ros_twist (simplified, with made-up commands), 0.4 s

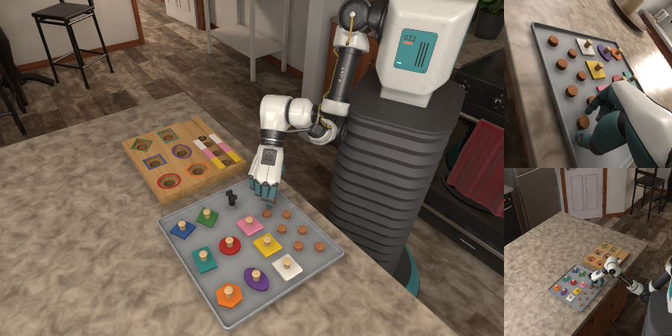R 505 -191 20, 0 0 -100, 95 30 0, 18, tips 15 24 124, 15 70 125, 6 43 74, -10 40 66, -22 39 59. Base. Camera 1086 105 662, -66 -40 -64, -51 86 -1

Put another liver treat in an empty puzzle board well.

twist: {linear: {x: 0.000, y: 0.000, z: 0.000}, angular: {x: 0.00, y: 0.00, z: 0.00}}
gripper: {position: 0.011}
thumb: {thumb_x: 0.000, thumb_y: 0.010, thumb_z: 0.000}
index: {index_x: 0.000, index_y: -0.011, index_z: 0.000}
middle: {middle_x: 0.000, middle_y: 0.000, middle_z: 0.000}
ring: {ring_x: 0.000, ring_y: 0.000, ring_z: 0.000}
little: {little_x: 0.000, little_y: 0.000, little_z: 0.000}
cmd_vel: {linear: {x: 0.000, y: 0.000}, angular: {z: 0.000}}
